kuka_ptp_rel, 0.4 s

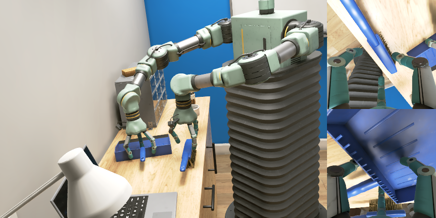R joints 82 23 -114 51 -92 75 6, 620 -214 829, -3 12 -99, -100 4 4, 96, tips 0 -56 147, 48 28 147, -49 28 147. L joints 86 10 -101 79 -115 88 -1, 521 -13 905, -4 -8 -100, 72 -70 3, 83, tips 0 36 147, 49 -28 147, -49 -28 146. Torso joints 413. Camera 1325 1053 1542, -52 -78 -35, -80 59 -13

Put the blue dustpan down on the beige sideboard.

R: PTP_REL {A1 5.32, A2 2.83, A3 -0.56, A4 5.78, A5 -0.46, A6 3.25, A7 1.33}
R: GRIP(96.0)
L: PTP_REL {A1 6.06, A2 5.74, A3 1.75, A4 11.29, A5 1.83, A6 4.05, A7 3.34}
L: GRIP(83.1)
